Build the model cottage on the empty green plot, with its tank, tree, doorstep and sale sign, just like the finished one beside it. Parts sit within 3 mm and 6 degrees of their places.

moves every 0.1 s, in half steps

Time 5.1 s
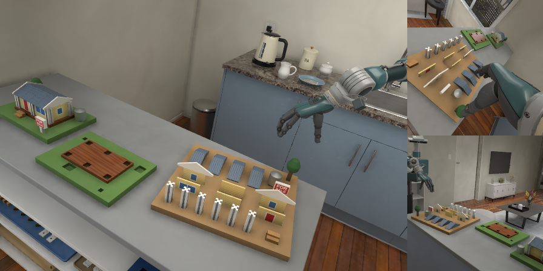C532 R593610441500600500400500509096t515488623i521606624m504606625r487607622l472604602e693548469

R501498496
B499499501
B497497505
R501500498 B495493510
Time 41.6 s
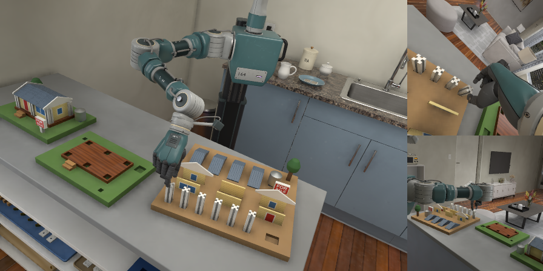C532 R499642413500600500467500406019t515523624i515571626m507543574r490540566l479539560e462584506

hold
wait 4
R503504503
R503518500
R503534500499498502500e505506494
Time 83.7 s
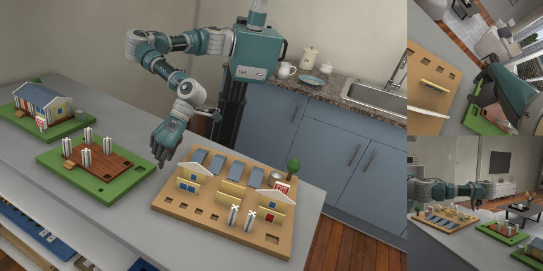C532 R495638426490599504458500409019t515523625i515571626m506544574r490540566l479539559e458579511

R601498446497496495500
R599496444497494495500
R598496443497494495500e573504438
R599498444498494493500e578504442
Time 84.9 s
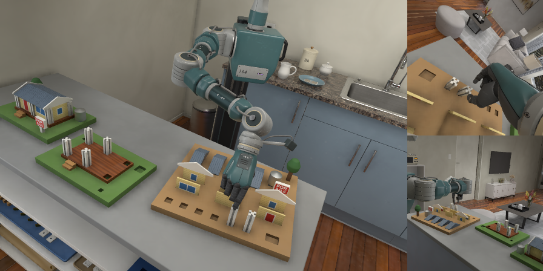C532 R546641396500600500467500406019t515523625i515571626m506544574r490540566l479539559e500584483

R503508503
hold
hold
hold
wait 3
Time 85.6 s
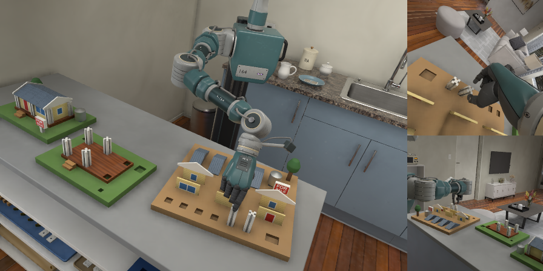C532 R546642396500600500467500406019t515523625i515571626m506544574r490540566l479539559e500585483

R500500503
R500504503
R500518503
R500534503
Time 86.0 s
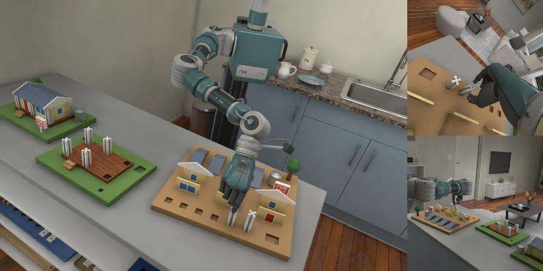C532 R546644396500600500467500406019t515523625i515571626m506544574r490540566l479539559e500586484

R502536504499498502500e504512501
R503528503t500504500i500495500
R502516501t500506500i500492500
R500510503t500506500
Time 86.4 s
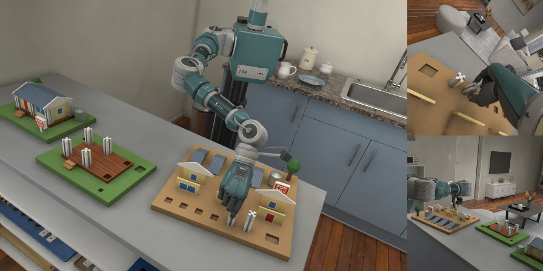C532 R546650396500600499468499405012t515528625i515565626m506544574r490540566l479539559e501588484

R500504503t501506499i501492499
Rt500505500i501492500
Rt500502500i500495500
Rt500502499i500497498m500500499r500500499l500500499
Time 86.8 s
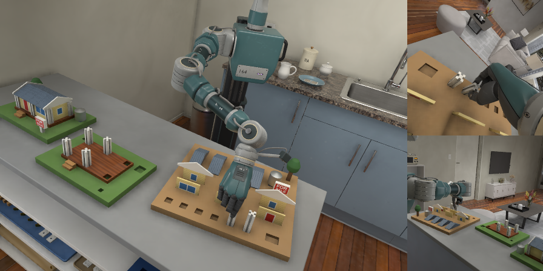C532 R546651396500600499468499405007t515530625i515560627m506544574r490540566l479539559e501588484

Rm500500498r500500498l500500498
Rm500500497
R500494503r500500498
R499478504
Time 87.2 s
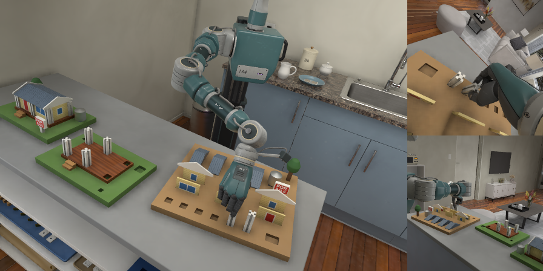C532 R546650396500600500468499405007t515530624i516560625m507544571r491540563l478539558e501588484

R492464506500502500500
R466462513
R437468524500504500500
R409478532500506500500
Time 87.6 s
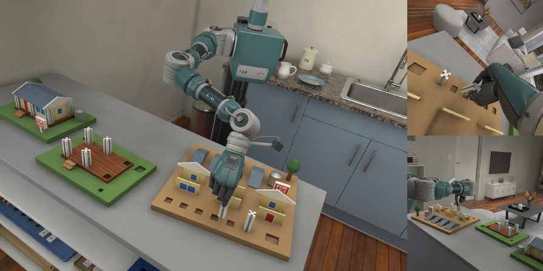C532 R539644399500600499466499406007t515530624i516560625m507544571r491540563l478539557e493585486

R399484536500506500500e415484541
R394488538500506500500
R394490538500506500500
R394492538503506500500
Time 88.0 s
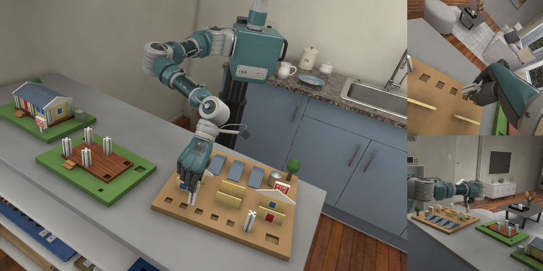C532 R513641407500600499461499408007t515530624i516560625m507544571r491540563l478539557e474583496

R393494539503506500500
R393494539500504500500e437492555
R394492538500506500500e443490557
R394490538500506500500e449494556
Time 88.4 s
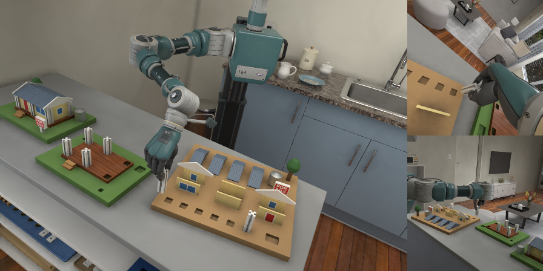C532 R490640414500600500457500410007t515530624i516560625m507544571r491540563l478539557e460582508

R394492538500506500500e452498562
R393496539502506501500e458496558
R392492538502506501500
R393496539500506500500
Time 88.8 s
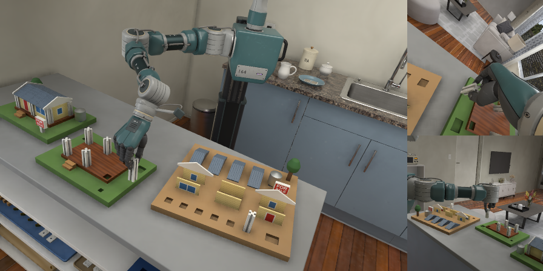C532 R466639422500600500454500411007t515530624i516560625m507544571r491540563l478539557e451581521

R396496536499506502500
R415502532
R437506524500504500500
R466510513
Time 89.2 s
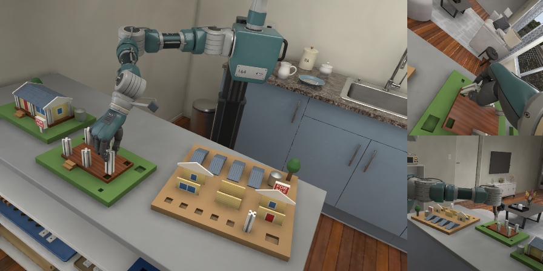C532 R449640427500600500451500413007t515530624i516560625m507544571r491540563l478539557e446581530

R487512507
R499510504
R500508503
hold
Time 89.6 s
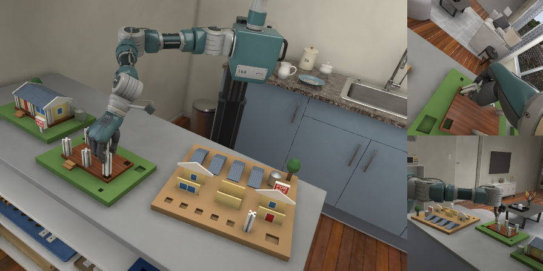C532 R448642428500600500451500413007t515530624i516560625m507544571r491540563l478539557e445582531

hold
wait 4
R503498503
R503500503502502501500
R502502501503502500500
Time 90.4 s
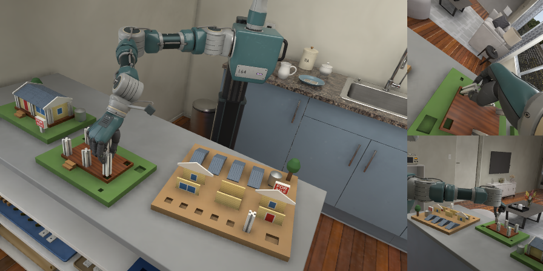C532 R448642428500600501450500413007t515530624i516560625m507544571r491540563l478539557e446582531

R503504500503502500500
R502504501503502500500
R502502501503502500500
R502502501503502500500
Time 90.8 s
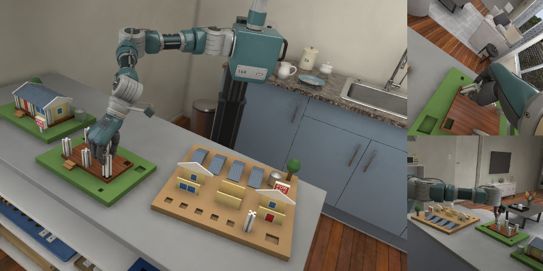C532 R448644427500600503449503414007t515530624i516560625m507544571r491540563l478539557e446582529

R503504500503502500500
R502506501
R502508501
R500510503500500500500
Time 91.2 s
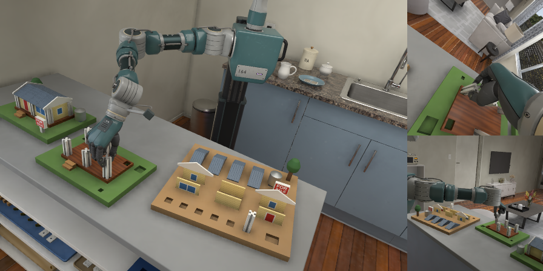C532 R448645427501600504448504415007t515530624i516560625m507544571r491540563l478539557e447582528

R503510503
R503510503
R503510503
R502508504
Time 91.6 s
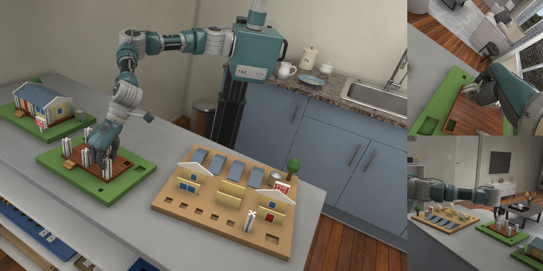C532 R448648427501600504448504415007t515530624i516560625m507544571r491540563l478539557e447583528

R502506504
R502504501
hold
R503498503
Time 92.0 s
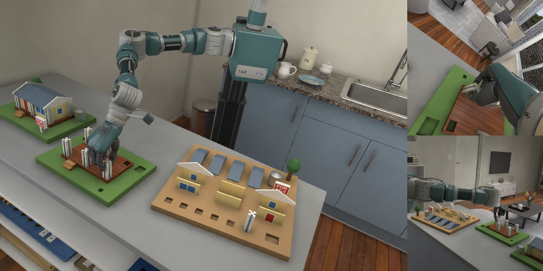C532 R448649427501600504448504415007t515530624i516560625m507544571r491540563l478539557e447584528

hold
hold
hold
R502500501t501502500i500499500m500500499l500500499
R502502501t500501500e502494494
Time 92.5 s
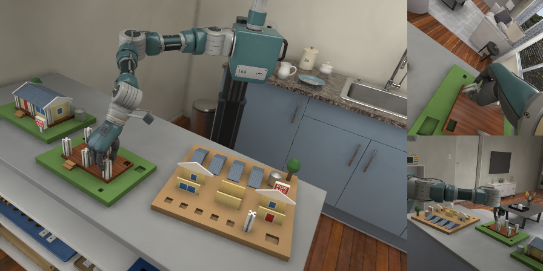C532 R448649427501600504448504415007t515530624i516560625m507544571r491540563l478539557e447584528

Rt500499500i500501500m500500501l500500501
R503498503500500500500t500498500m500500501l500500501
Rt500498500i500502500
Rt500497500i500503500
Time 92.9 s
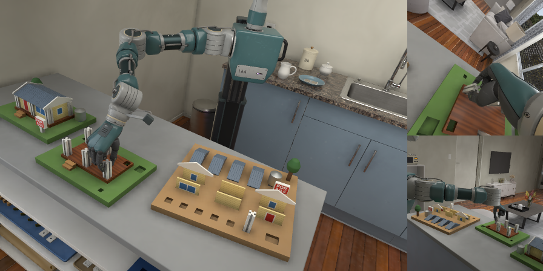C532 R448649427501600504448504415010t515528624i516561625m507544572r491540563l478539558e447583527

Rt500495500i500507500r500500501
Ri499507500m500500501r500500502l501500501
Rm500500502
Rr500500502l500500501
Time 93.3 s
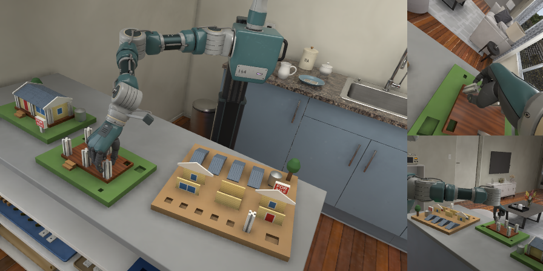C532 R448649427501600504448504415018t515524624i515569625m507544573r491540565l479539559e447583527

R503496503i500501500l500500501
R503492503i500501500
R502478501
R503460503
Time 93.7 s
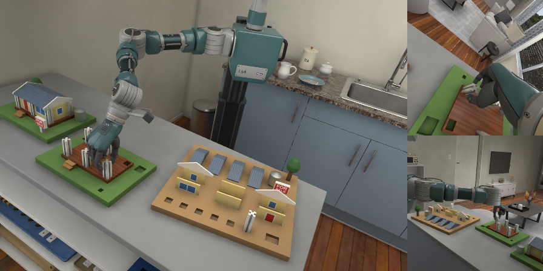C532 R448647427501600504448504415019t515523624i515570625m507544574r491540566l479539559e447582528

R524452496
R557460484500496500500
R588472471500494500500
R605482466499494502500
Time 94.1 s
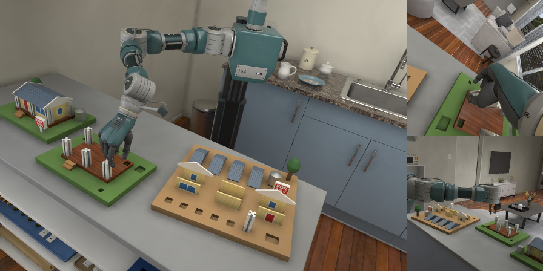C532 R461639423501600504451504413019t515523624i515570625m507544574r491540566l479539559e449581524

R610490466499494502500e533498444
R612494467498494499500e538496441
R612494467498494499500
R612496467497494500500
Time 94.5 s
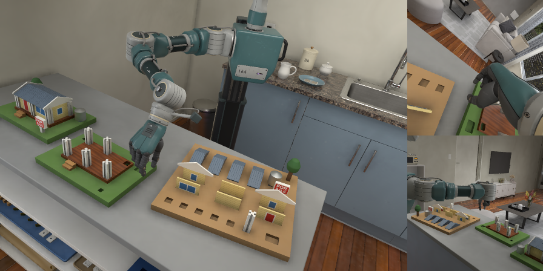C532 R484638416501600503454503411019t515523624i515570625m507544574r491540566l479539559e457580512

R612498467499494502500
R610498466499494502500e557502443
R610496466498494499500e561500441
R610498466498494499500e567498443
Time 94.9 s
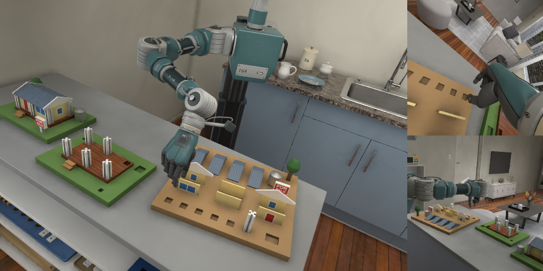C532 R508638408500600502458502409019t515523624i515570625m507544574r491540566l479539559e469580500

R612498467497494500500
R612494467497494500500
R611498469499494502500
R610498466497494500500
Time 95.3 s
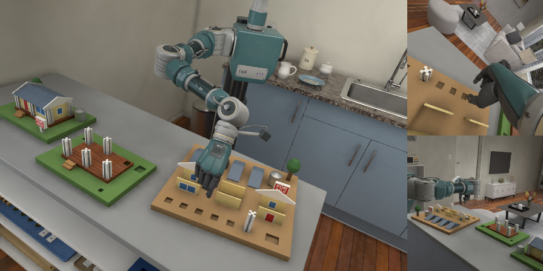C532 R531638401500600502462501407019t515523624i515570625m507544574r491540566l479539559e485582489

R610498466497494500500e594502460
R612500467497494500500e600502465
R601502471497494500500e598506471
R580506478
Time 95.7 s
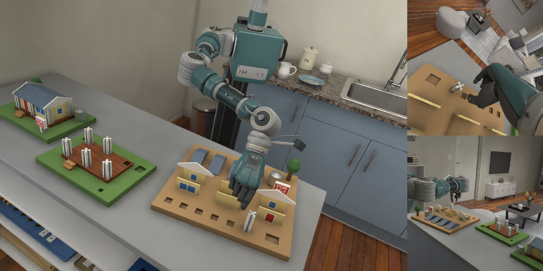C532 R553638394500600501466500406019t515523624i515570625m507544574r491540566l479539559e505582482

R550508486498498499500
R525514495
R507514501
R503510503
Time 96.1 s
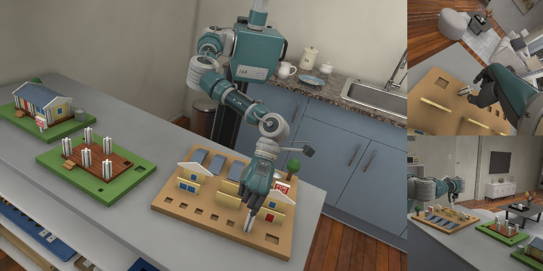C532 R558641392500600500467500406019t515523624i515570625m507544574r491540566l479539559e513584481

R503506503
hold
hold
hold
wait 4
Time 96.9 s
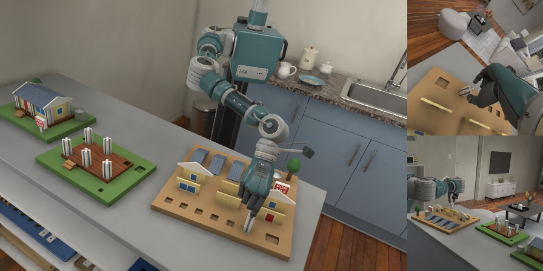C532 R558642392500600500467500406019t515523624i515570625m507544574r491540566l479539559e513585481

R500504503
R500518503499500502500
R500534503
R503536503
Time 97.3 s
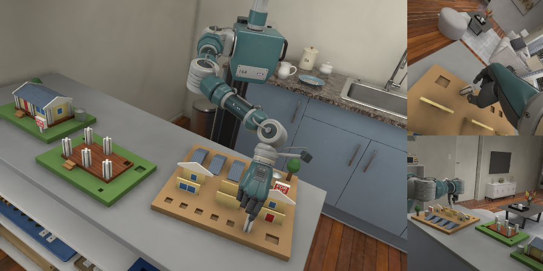C532 R558647392500600500467500406019t515523624i515570625m507544574r491540566l479539559e514587481

R502530504t500503500i500498500
R502518504t500505500i500496500
R500510503t500505500i500496500
Rt500505500i500496500
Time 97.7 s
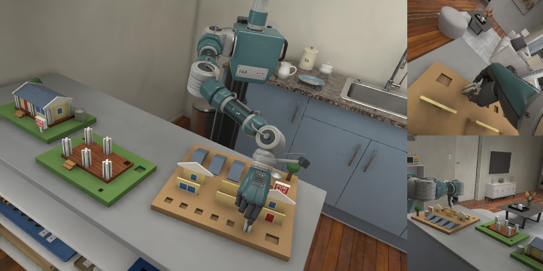C532 R558651392500600500467500406012t515528624i515566625m507544574r491540566l479539559e514589481

Rt500504500i500496500
Rt500504500i500495500
Rt500504500i500495500
Rt500504500i501495500
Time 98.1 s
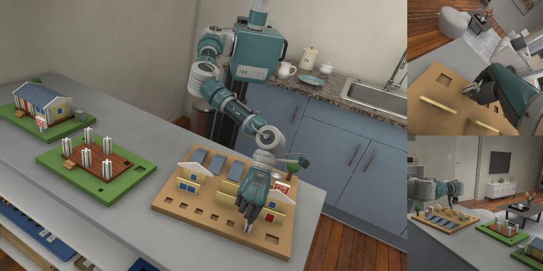C532 R558651392500600500467500406007t515532625i515562626m507544574r491540566l479539559e514589481

Rt500503499i500497499
Rm500499498r499500498l500500498
Ri500498499
Rm500500497r500500498
hold
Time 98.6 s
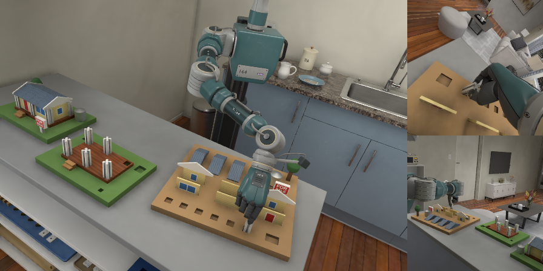C532 R558651392500600500467500406006t515532624i515562625m507544571r490540564l478539558e514589481

hold
R502496504
R500488503
R494472508
R481460513e470476502
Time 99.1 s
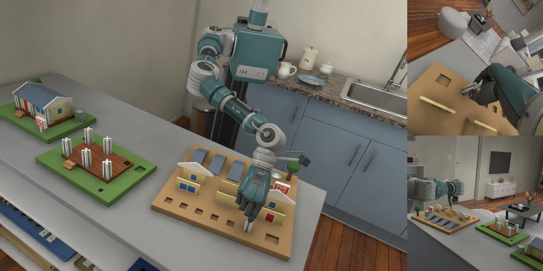C532 R557648392500600500467499406006t515532624i515562625m507544571r490540563l478539557e513588481

R456460529500502500500e438472509
R432466543500504500500
R414472551500504500500
R408476556500506500500
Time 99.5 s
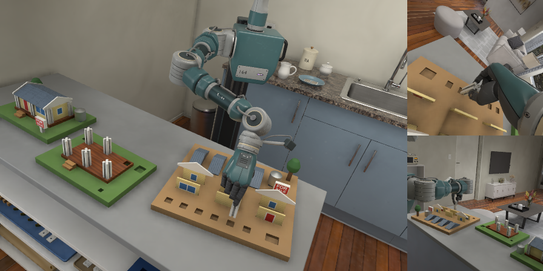C532 R546641398500600499465499406006t515532624i515562625m507544571r490540563l478539557e495583485

R405480560503506500500e402484544
R405482560503506500500e410484548
R404482558e411486556
R404484558500504500500
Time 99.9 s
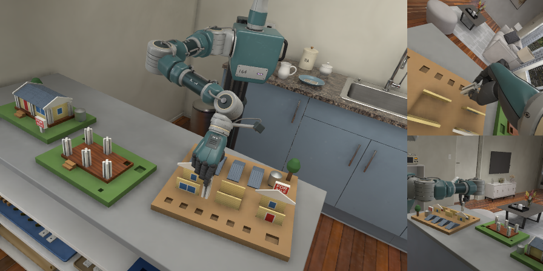C532 R523637412500600499461499408006t515532624i515562625m507544571r490540563l478539557e475580495

R404482558500506500500
R404480558502506501500
R405482557502506501500
R404484558502506501500e437492578
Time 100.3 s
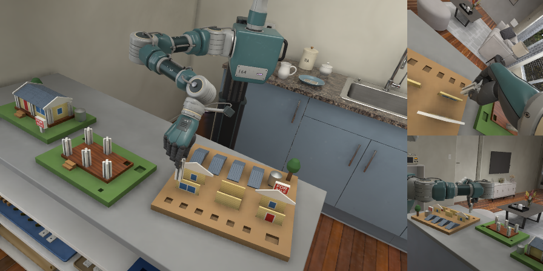C532 R502633423499600499457499410006t515532624i515562625m507544571r490540563l478539557e458579510

R404484558500506500500e442492581
R404482558500506500500e447494584
R404488558e453498583
R404494558503504500500e461500587
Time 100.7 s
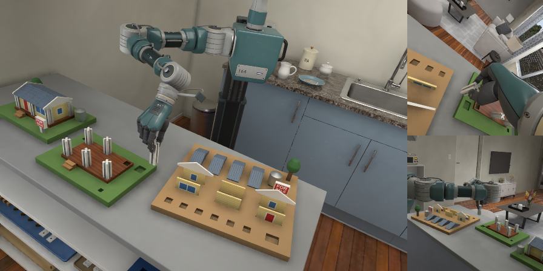C532 R480630435499600499454499411006t515532624i515562625m507544571r490540563l478539557e447578528

R404508558501506498500e466504583
R412520555500506500500e474506579
R436536541e484506554
R463544524502502501500
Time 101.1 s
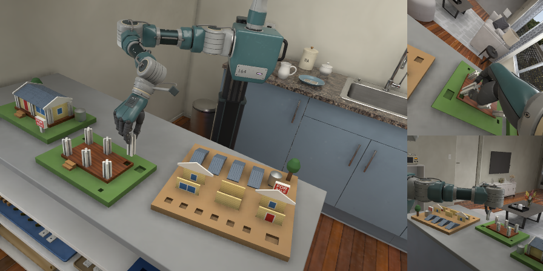C532 R462635446500600500451500413006t515532624i515562625m507544571r490540563l478539557e441578544

R486538511
R496526505
R500514503
R502506501
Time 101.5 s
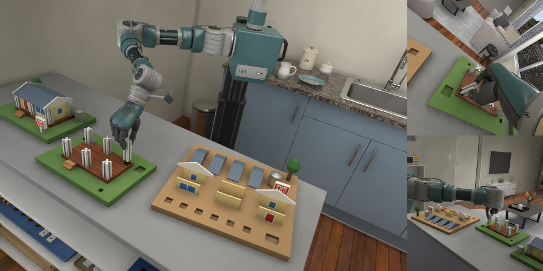C532 R460641447500600500450500413006t515532624i515562625m507544571r490540563l478539557e441579545

R503502503
hold
hold
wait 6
R503502503499502502500
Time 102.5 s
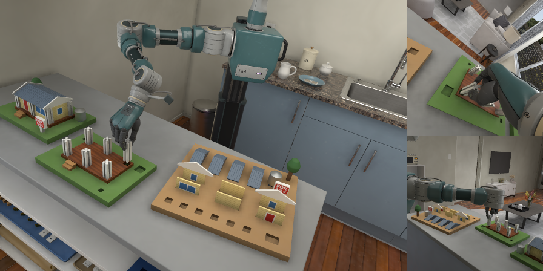C532 R460642447500600500450500413006t515532624i515562625m507544571r490540563l478539557e441579545

R503506503497502503500
R503510503497502503500
R503510503
R503510503499502502500
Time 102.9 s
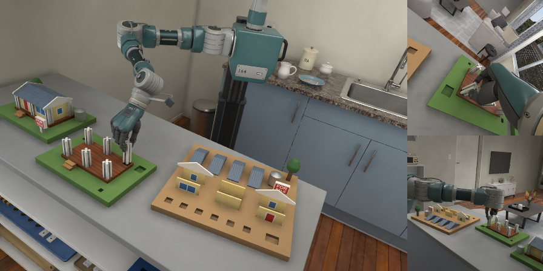C532 R460644447498600499449498414006t515532624i515562625m507544571r490540563l478539557e441580545

R503510503
R503510503
R502510504
R500510503
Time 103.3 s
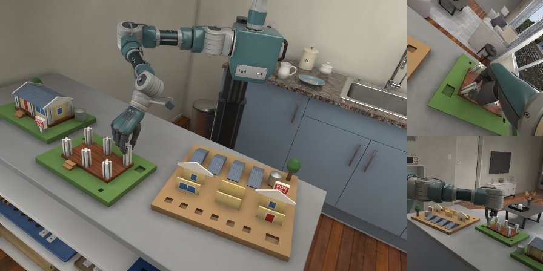C532 R460646447498600499449498414006t515532624i515562625m507544571r490540563l478539557e441580544

R502510501
R503508500
R503506503
R503504503t501502499r500501499l501501499
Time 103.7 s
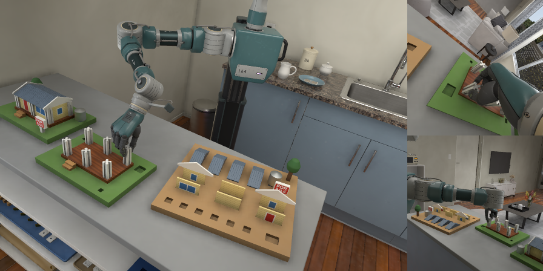C532 R460648447498600499449498414006t515532624i515562625m507544571r490540563l478539557e441581544

hold
hold
hold
R503500503i500499500
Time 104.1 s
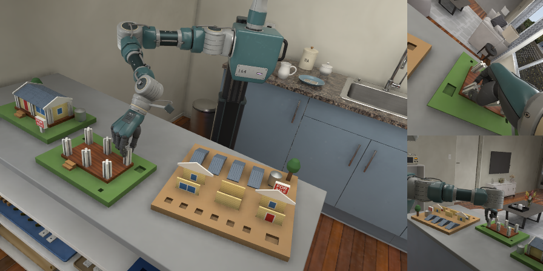C532 R460649447498600499449498414007t515532624i515562625m507544571r490541563l479540557e441581544

R503502503t500501500
Rt500499500i500501500
R500500503t500498500i500501500
Rt500498500i500502500
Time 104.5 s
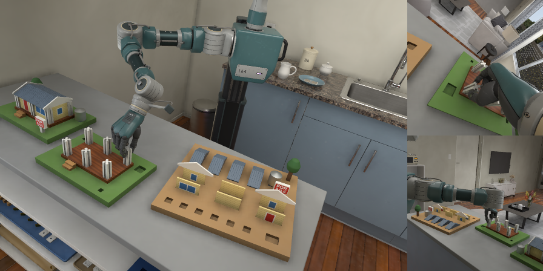C532 R460649447498600499449498414009t515530624i515563626m507544570r490541563l479540557e441581544

Rt500497500i500503500
Rt500494500i500507500m500500501r500500501l500500501
Rm500500502r500500502l500500502
R503492503t500496500
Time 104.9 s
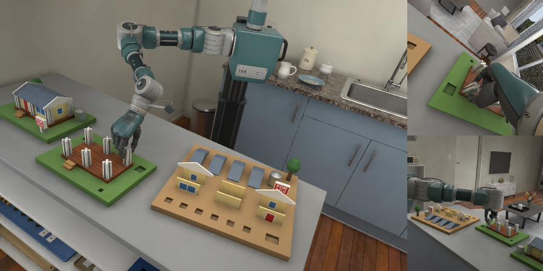C532 R460649447498600499449498414017t515525624i515570626m507544572r490541564l479540558e441581544

R503480503m499500502r500500502
R502470501r500499501l500499501
R502470501m500500502r500499501
R502478501
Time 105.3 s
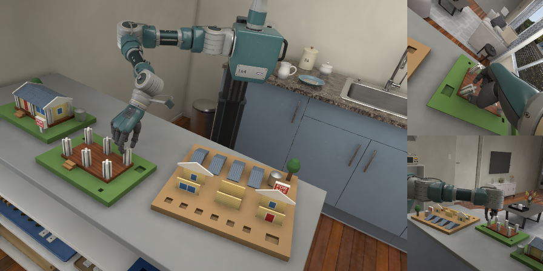C532 R460644447498600499449498414019t515524624i515570626m506544574r490540566l479539559e441580545

R503488503
hold
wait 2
Rt500499500i500501500
Rt500492502i501509502m499500510
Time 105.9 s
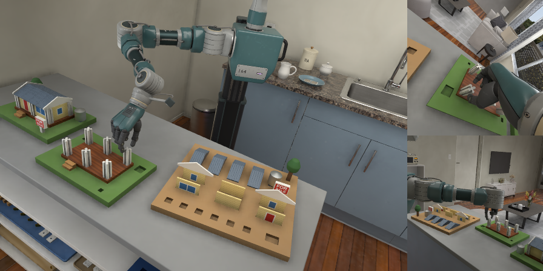C532 R460643447498600499449498414020t515523624i515572626m506544575r490540566l479539559e441580545

Rt500480502i502519501m498507529
Rt500471500i505528499m497540546
Rt500474497i506525497m500553538
Rt500484497i506515497m501546517
